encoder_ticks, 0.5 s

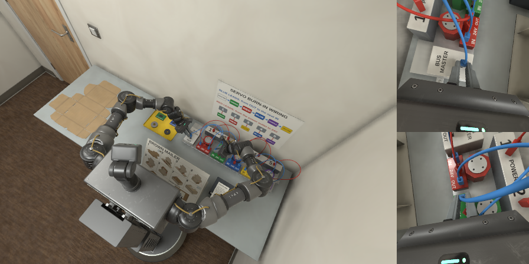R joints 83 38 -102 86 -47 18 51, 570 -174 85, 0 56 -83, 100 0 0, 14. L joints 79 23 -95 84 -50 9 59, 569 39 91, 0 -57 -82, -100 0 -1, 14. Torso joints 760. Base. Camera -38 -296 1404, 44 20 -88, 51 -86 6
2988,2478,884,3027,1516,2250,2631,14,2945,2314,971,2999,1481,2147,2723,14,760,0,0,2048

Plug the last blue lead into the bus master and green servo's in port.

2983,2473,880,3021,1516,2243,2628,0,2932,2320,974,2992,1498,2155,2707,0,760,0,0,2048
